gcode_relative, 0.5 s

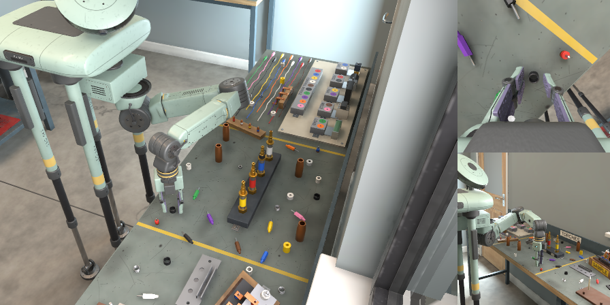R 488 -232 876, 0 0 -100, -84 -55 0, 36. Base. Camera 1010 -986 1854, -30 70 -64, 92 40 0

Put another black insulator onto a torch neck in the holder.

G91 G1 X-0.1 Y0.3 Z-2.4 A0.0 B0.0 C0.0 S15.1
